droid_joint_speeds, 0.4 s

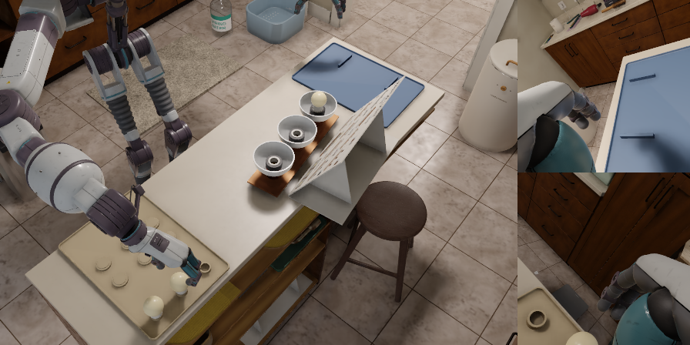R joints 99 43 -73 59 90 -57 -19, 948 -356 131, 0 1 -100, 86 50 0, 67, tips 21 14 153, 34 102 155, 9 102 154. L joints 119 119 -95 137 55 -77 66, 382 613 195, 0 0 -100, -71 -71 0, 119, tips 22 22 148, 30 -138 149, 6 -138 150. Torso joints 492. Camera 1557 -551 1267, -50 38 -78, 60 80 0

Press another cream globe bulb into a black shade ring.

[-0.10, -0.01, -0.03, -0.02, 0.01, 0.13, -0.03, 0.43, 0.000, 0.000, 0.000, 0.000, 0.000, 0.000, 0.000, 0.000, 0.000, 0.01, 0.01, 0.01, 0.00, 0.01, 0.00, -0.01, 0.00, 0.000, 0.000, 0.000, 0.000, 0.000, 0.000, 0.000, 0.000, 0.000, -0.004]
